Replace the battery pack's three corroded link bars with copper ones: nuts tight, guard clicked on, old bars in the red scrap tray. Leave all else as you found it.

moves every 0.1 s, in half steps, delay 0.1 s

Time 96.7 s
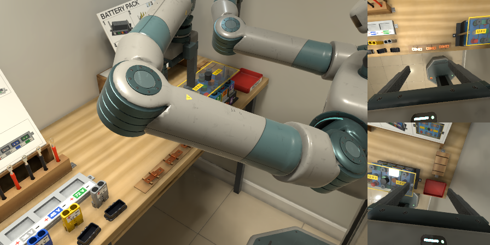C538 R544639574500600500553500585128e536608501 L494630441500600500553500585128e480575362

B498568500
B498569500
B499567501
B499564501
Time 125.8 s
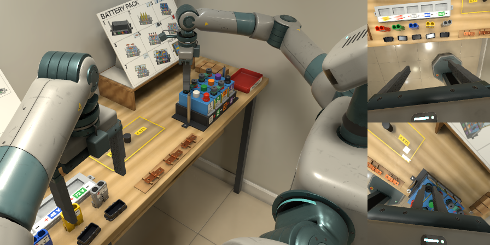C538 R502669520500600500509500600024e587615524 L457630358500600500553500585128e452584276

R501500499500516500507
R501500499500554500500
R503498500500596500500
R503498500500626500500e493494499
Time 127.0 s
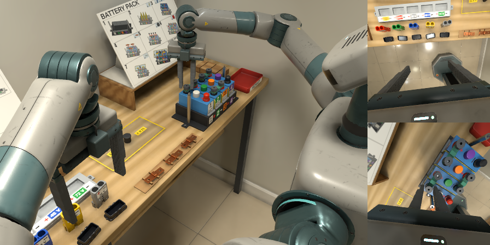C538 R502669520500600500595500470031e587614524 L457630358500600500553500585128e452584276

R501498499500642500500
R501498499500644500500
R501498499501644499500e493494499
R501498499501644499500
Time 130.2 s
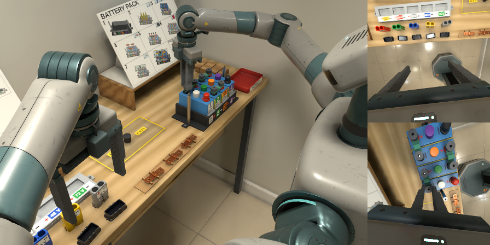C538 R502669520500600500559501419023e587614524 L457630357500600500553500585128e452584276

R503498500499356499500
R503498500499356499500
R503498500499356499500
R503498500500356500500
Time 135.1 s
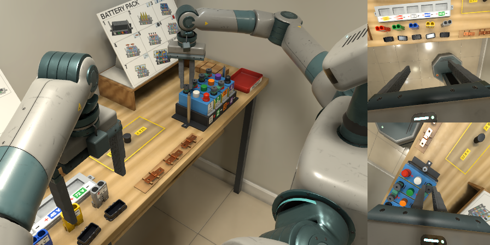C538 R502669520500600500400500508023e587612524 L457630357500600500553500585128e452584276

R501498499500358500500
R503498500500356500500
R503498500500356500500e497502500
R503498500500356500500
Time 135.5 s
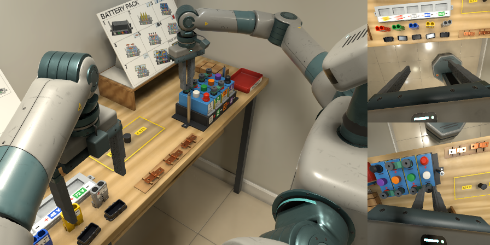C538 R502669520500600500426500432023e587613524 L457630358500600500553500585128e452584276

R503498500499356499500
R503498500499356499500
R501498499499356499500
R501498499499356501500
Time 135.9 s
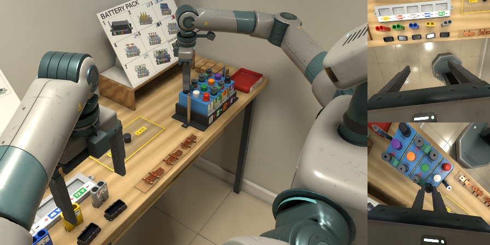C538 R502669520500600500501500400023e587613524 L457630357500600500553500585128e452584276

R501498499499356501500e493500499
R501498499499356501500
R503498500500356500500
R503498500500356500500
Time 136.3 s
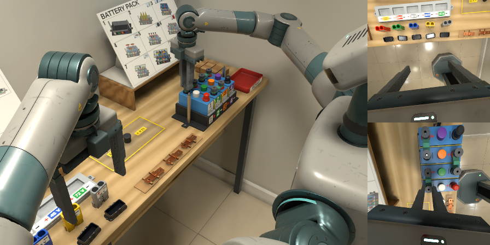C538 R502669520500600500574500433022e587614524 L457630357500600500553500585128e452584276

R503498500499356499500
R503498500499356499500
R501498499499356499500e493500499
R501498499500356500500
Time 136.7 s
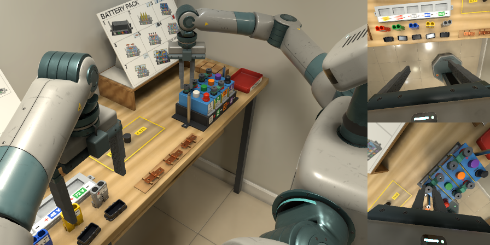C538 R502669520500600500599500510022e587615524 L457630357500600500553500585128e452584276

R501498499500356500500
R503498500500356500500
R503498500500356500500
R503498500500362500500
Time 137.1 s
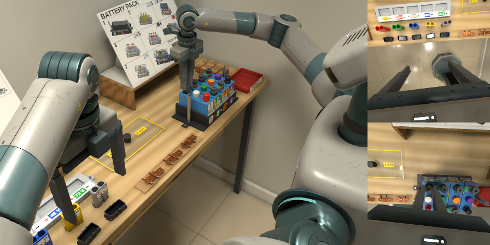C538 R502669520500600500559500581022e587615524 L457630358500600500553500585128e452584276

R503498500500402500500
R501498499500446500500
hold
hold
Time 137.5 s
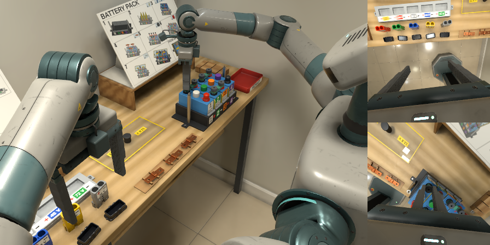C538 R502669520500600500510500599022e587616524 L457630357500600500553500585128e452584276

hold
hold
R503500500500504500510e493494499
R503500500500516500509
R503500500500554500500
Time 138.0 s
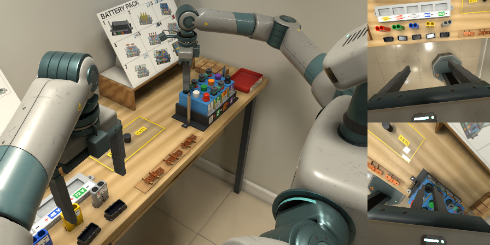C538 R502669520500600500509500600033e587616524 L457630358500600500553500585128e452584276

R501498499500596500500
R501498499500626500500
R501498499500638500500
R501498499500642500500e493494499
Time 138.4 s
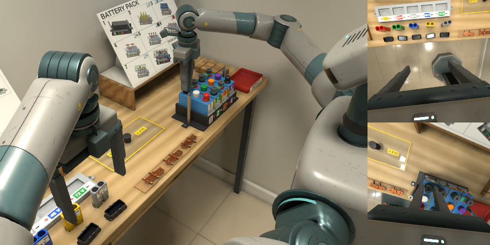C538 R502669520500600500551500586031e587615524 L457630358500600500553500585128e452584276

R501498499500642500500
R501498499500642500500
R503498497500642500500
R503498497500644500500
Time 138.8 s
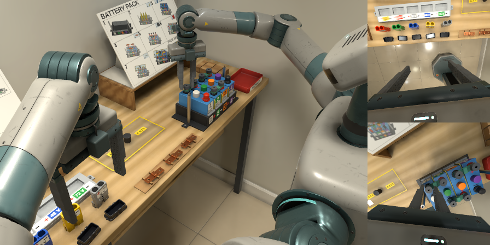C538 R502669520500600500598500521031e587615524 L457630358500600500553500585128e452584276

R501498499501644499500
R501498499500642500500e493494499
R501498499500642500500
R501498499500642500500
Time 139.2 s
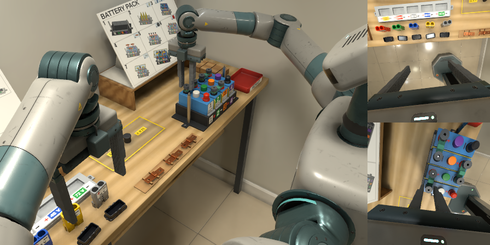C538 R502669520500600500582500442031e587614524 L457630358500600500553500585128e452584276

R501498499500644500500
R501498499500642500500
R501498499501642499500e496494499
R503498500501642499500
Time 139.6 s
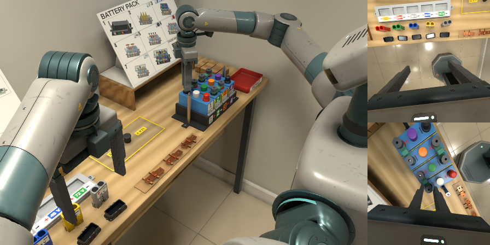C538 R502669520500600500513500401031e587614524 L457630358500600500553500585128e452584276

R501498499501644499500
R501498499501644501500
R501498499501642501500
R503498500501642501500e500496500
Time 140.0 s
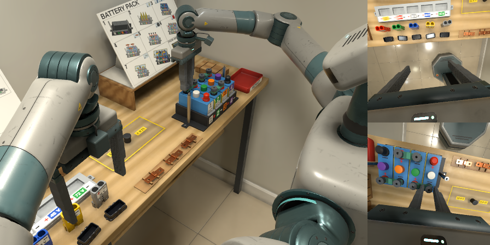C538 R502669520500600500436500423031e587613524 L457630358500600500553500585128e452584276

R501498499500642500500
R501496499501644499500
R501496499501636499500
R501498499500602500500
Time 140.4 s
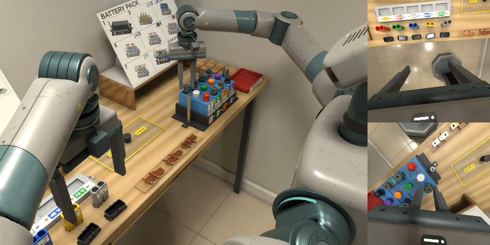C538 R502669520500600500400500495031e587612524 L457630358500600500553500585128e452584276

R501498499500560500469
R501498499500522500500
R501498499500492500500
R501498499500448500500e496496499
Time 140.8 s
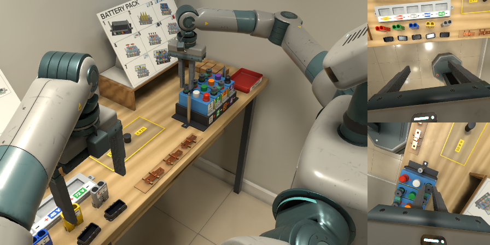C538 R502669520500600500408500540024e587612524 L457630358500600500553500585128e452584276

R501498499500404500500
R501498499500374500500
R501498499500360500500
R501498499500358500500
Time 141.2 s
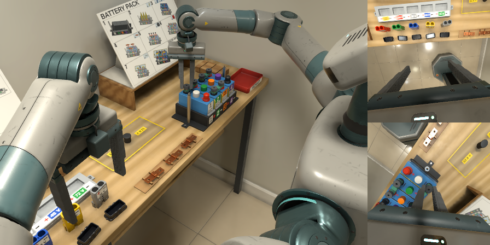C538 R502669520500600500400500498024e587612524 L457630358500600500553500585128e452584276

R501498499500356500500
R501498499500356500500e493500499
R504496499500356500500
R504496499500356500500
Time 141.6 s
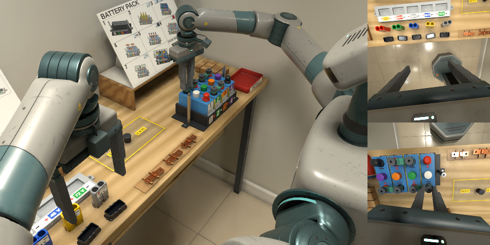C538 R502669520500600500434500425024e587613524 L457630358500600500553500585128e452584276

R503496500499356499500
R503496500499356499500
R503496500500356500500
R503496500499356501500e497502500
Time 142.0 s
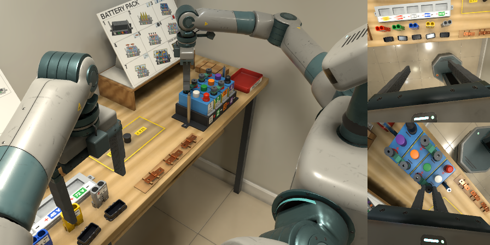C538 R502669520500600500511500401024e587614524 L457630357500600500553500585128e452584276

R503496500500356500500
R503496500500356500500
R503496500500356500500
R503496500499356499500
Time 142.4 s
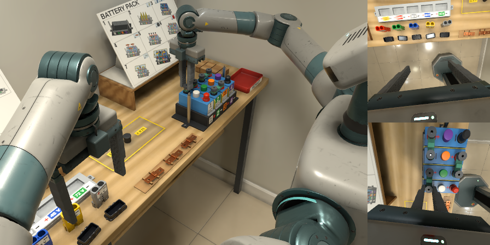C538 R502669520500600500581501442024e587614524 L457630357500600500553500585128e452584276

R503496500499356499500e496500499
R503496500499356499500
R503496500500356500500
R503496500500356500500
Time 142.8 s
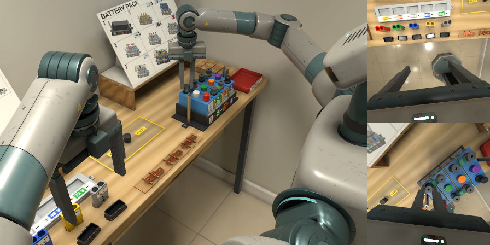C538 R502669520500600500598500521024e587615525 L457630357500600500553500585128e452584276

R503496500500356500500
R501496499500356500500
R501496499500364500500e496498499
R501494499500402500500
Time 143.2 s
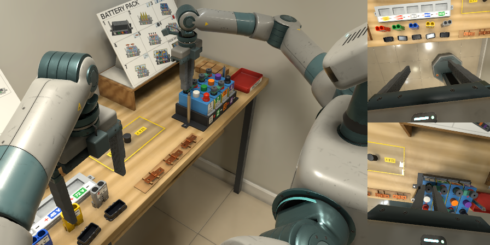C538 R502669520500600500550500587024e587616525 L457630358500600500553500585128e452584276

R501494499
hold
R501496499500496500500
hold
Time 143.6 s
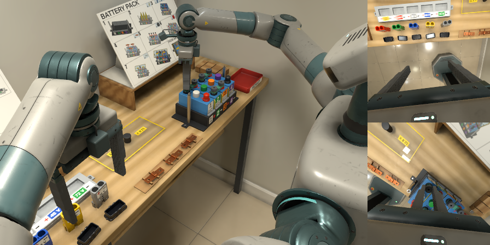C538 R502668520500600500510500600024e587615524 L457630358500600500553500585128e452584276

hold
hold
R501486499
R501472499
R499452490500510500500
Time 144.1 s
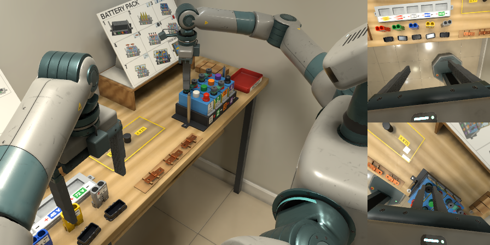C538 R502667520500600500509500600024e587615524 L457630358500600500553500585128e452584276

R494440477500524500500
R486450458500550500500
R478468438501572499500
R472486423501588499500
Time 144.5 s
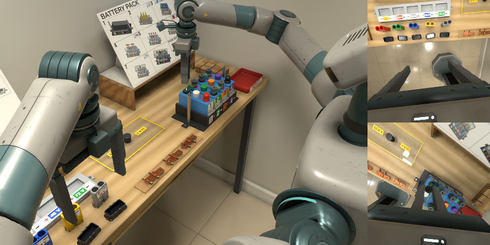C538 R501659516500600500527500596024e585611524 L457630358500600500553500585128e452584276

R471494416500596500500
R471498416500600500500e458488486
R472498415499600501500
R472498415500600500500
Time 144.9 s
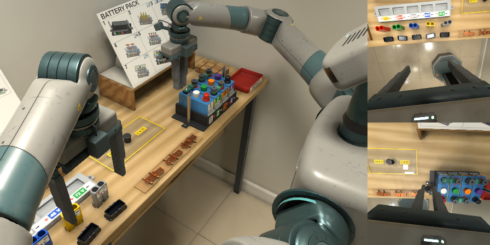C538 R495658503500600500573500568024e578609522 L457630358500600500553500585128e452584276

R471498414500600500500
R469500418500600500500
R472504421499600501500
R478514432499600501500e460496483
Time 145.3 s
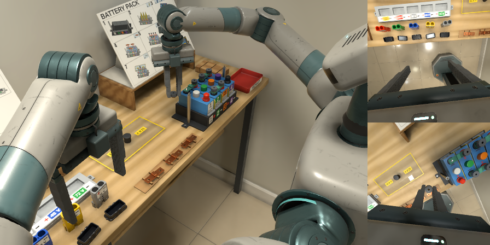C538 R490658489500600501599499517024e569607519 L457630357500600500553500585128e452584276

R483526443499600501500e465498484
R489544460500600500500
R493560476500600500500
R496574487500600500500
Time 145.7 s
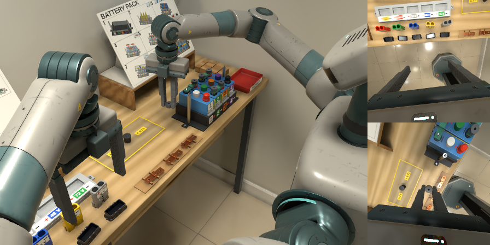C538 R487664480500600500592500460024e563606516 L457630357500600500553500585128e452584276

R500582494500600500500
R501586499501600501500
R504584499501598501500
R503574500501588501500
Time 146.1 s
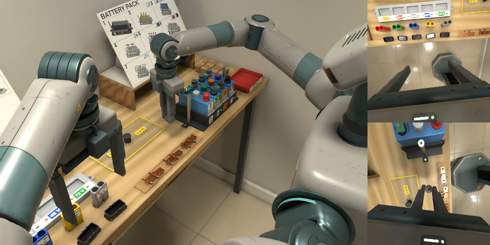C538 R486678479501600500555500416024e562612516 L457630357500600500553500585128e452584276

R503564500501572501500
R503554500500548500500e497526500
R503550500500526500500e496524499
R503550500e496524499
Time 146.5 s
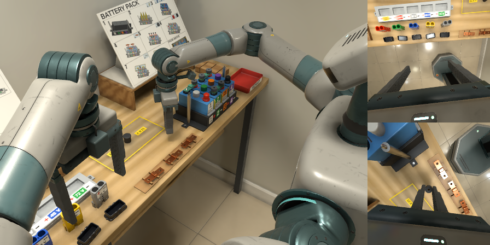C538 R486689479501600500519500402024e562618517 L457630357500600500553500585128e452584276

R501548499e500524500
R500538500500500503500
R501528499
R503518500
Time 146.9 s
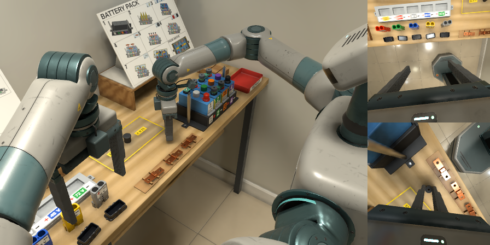C538 R486696479500600500516500401024e562622517 L457630357500600500553500585128e452584276

hold
hold
R501500499500500500512
hold
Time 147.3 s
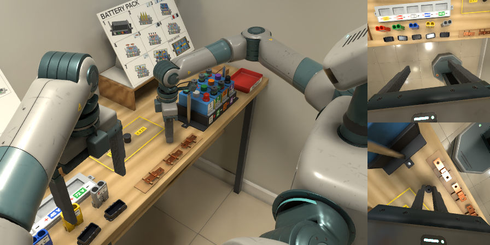C538 R486698479500600500516500401029e563623517 L457630357500600500553500585128e452584276

hold
hold
R503480500
R503464500
R501446501
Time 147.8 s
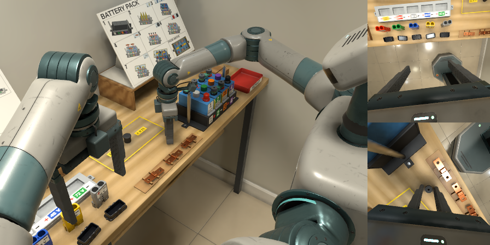C538 R486698479500600500516500401036e563623517 L457630357500600500553500585128e452584276

R503440500500502500500
R503442500500514500500
R501442499500530500500
R503434500501554499500
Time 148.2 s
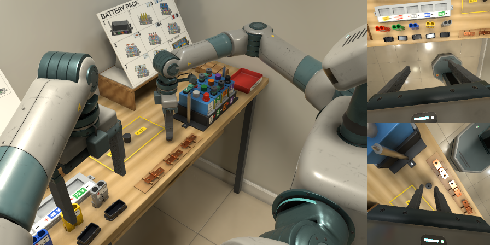C538 R486689479500600500514500401036e563618517 L457630357500600500553500585128e452584276

R501418499500574500500
R501406499500590500500
R503400500500596500500e499444493
R506406506501598499500e501442493
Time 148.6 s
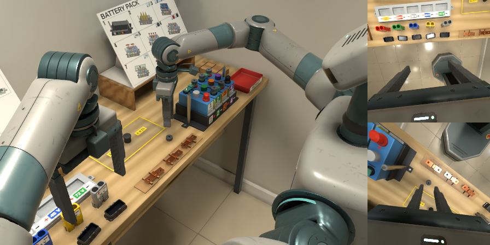C538 R486677479499600500477500403036e563612517 L457630357500600500553500585128e452584276

R508414514501598499500e506446494
R515432530500596500500e518460502
R522450545500596500500e531474509
R532470567500598500500e542484514
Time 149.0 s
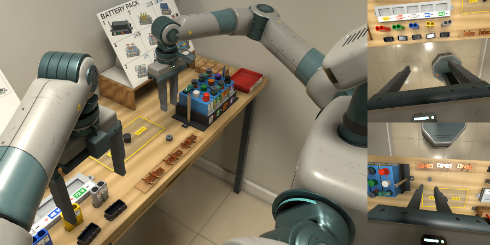C538 R487662481500600500428500430036e565603516 L457630357500600500553500585128e452584276

R539484579500598500500e552492519
R541494586500598500500e556498520
R542498591500598500500e559500520
R542500591500598500500
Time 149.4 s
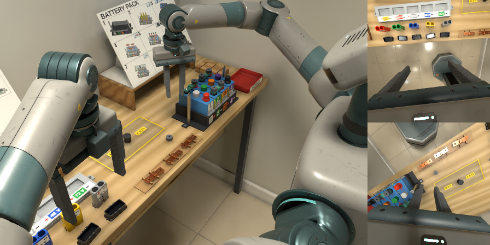C538 R493658493500600500402500480036e574600519 L457630357500600500553500585128e452584276

R543498592500598500500
R543498589501596499500
R543498592501596499500
R543498589501596499500
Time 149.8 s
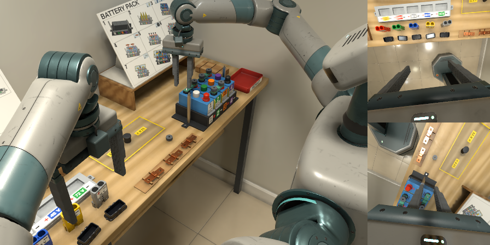C538 R500658508500600499407500536036e584601522 L457630357500600500553500585128e452584276

R543500589501596499500
R541506584501592499500
R535516575501582499500
R527536555500560500500
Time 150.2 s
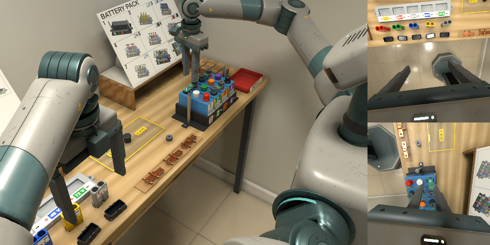C538 R507659523500600500440501580036e591602524 L457630358500600500553500585128e452584276

R518550533501536501500e514518506
R508552514501516501500
R504540504
R501522499500502500500
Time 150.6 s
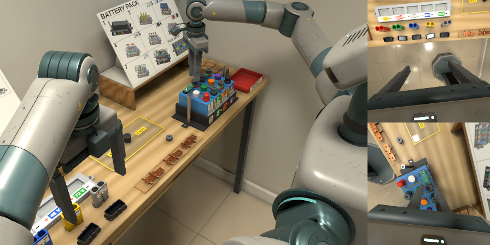C538 R510666531500600500464500593036e595605525 L457630358500600500553500585128e452584276

hold
hold
R501498499
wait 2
R501498499500498500464
R501498499500494500500
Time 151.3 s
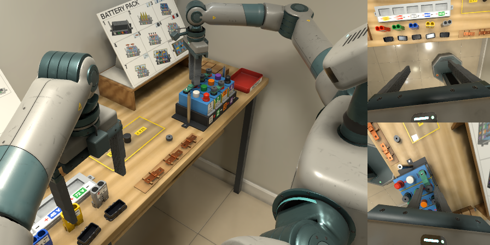C538 R510669531500600499465501594036e595606525 L457630358500600500553500585128e452584276

R501498499501492501500
R501498499501482501500
R501498499501446501500
R501498499500406500500
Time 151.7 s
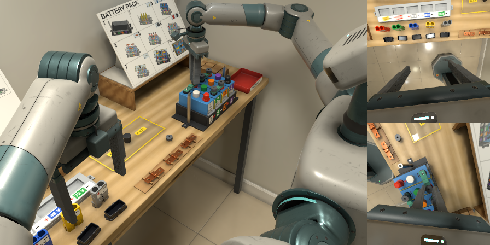C538 R510669531500600500461500592023e596606525 L457630358500600500553500585128e452584276

R501498499500376500500
R501498499500366500500e492506500
R501498499500362500500
R501498499500362500500
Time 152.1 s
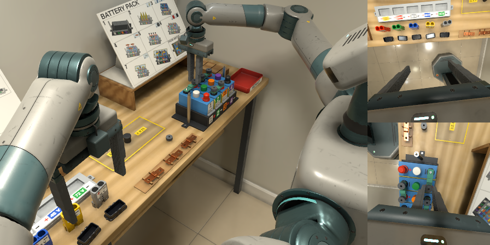C538 R510669531500600500415500553023e595607525 L457630358500600500553500585128e452584276

R501498499499360501500e494506500
R501498499499360501500
R501498499499360501500
R501498499500362500500
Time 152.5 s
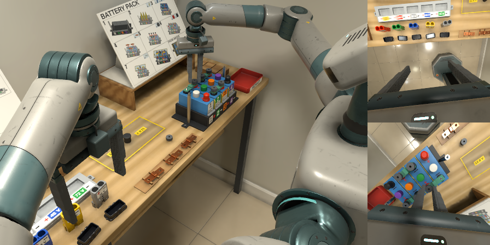C538 R510669531500600500403500476023e595608525 L457630358500600500553500585128e452584276

R501498499500362500500e496500499
R501498499499360501500
R501498499499360501500
R501498499499360501500
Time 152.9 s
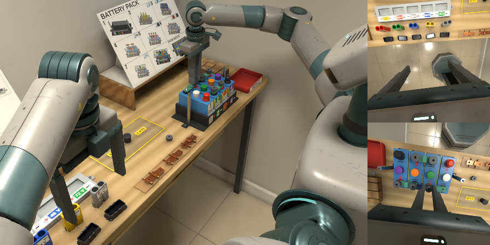C538 R510669531500600500450500413023e595609525 L457630358500600500553500585128e452584276

R501498499499362501500
R503498500499362501500e497502500
R503498500499362501500
R503498500499360501500
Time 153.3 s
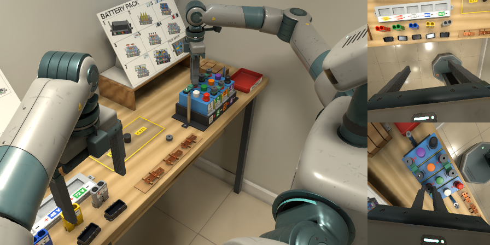C538 R510669531500600500528500404023e595610525 L457630358500600500553500585128e452584276

R503498500500360500500
R503498500500360500500
R503498500500360500500
R503498500500362500500e492502500
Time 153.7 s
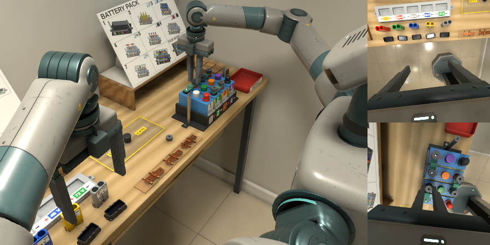C538 R510669531500600500589500454023e595611525 L457630357500600500553500585128e452584276

R503498500500362500500
R501498501500362500500
R501498501500360500500
R501498501500360500500e493498499
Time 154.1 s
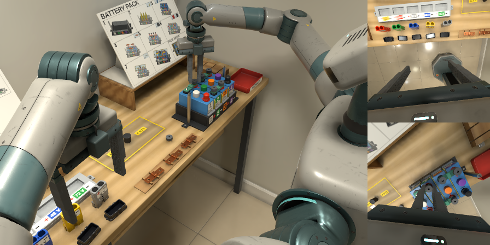C538 R510669531500600500595500532023e595611525 L457630357500600500553500585128e452584276

R500498500500360500500
R500498500501368501500
R500498500501406501500
R500498500501448501500
